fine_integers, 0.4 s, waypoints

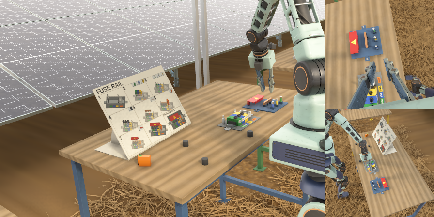R 402 -411 993, 4 -39 -92, -99 -11 0, 28. Base. Camera -370 1098 1491, 65 -69 -32, -74 -66 -8
40213,-41086,99326,21145,-18944,4326,2797,0,0,0

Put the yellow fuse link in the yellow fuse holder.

41696,-53597,96539,19557,-16255,7829,2798,1,1,0
